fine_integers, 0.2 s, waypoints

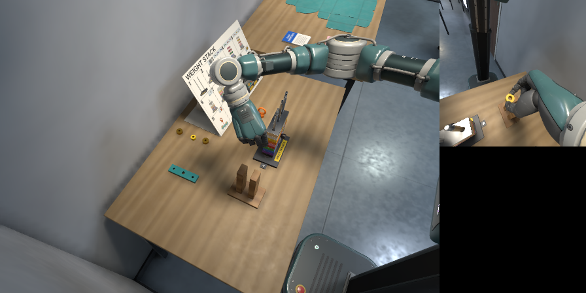R 477 -42 270, -23 -23 -94, -72 70 0, 8, tips 15 30 124, 15 61 125, 6 45 63, -10 42 56, -22 42 51. Base. Camera 339 380 868, 32 -47 -82, -86 -52 -4
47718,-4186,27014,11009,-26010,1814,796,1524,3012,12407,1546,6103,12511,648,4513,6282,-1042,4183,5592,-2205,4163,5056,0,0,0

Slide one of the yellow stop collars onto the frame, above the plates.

47945,-8292,29217,15104,-24004,2606,0,1592,4047,12137,1751,5075,12195,644,4517,6277,-1065,4204,5582,-2163,4164,5039,0,-2,-1
